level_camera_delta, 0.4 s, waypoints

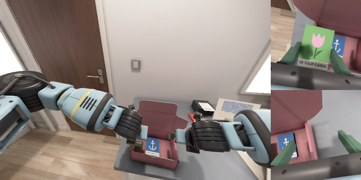R 223 410 265, 10 86 50, 98 0 -20, 104. L 1 400 286, 9 88 47, 98 0 -20, 69. Base. Camera 528, 0 47 88, 100 0 0

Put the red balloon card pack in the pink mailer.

R613502506504502498501 L590513498500500499497 B500500500
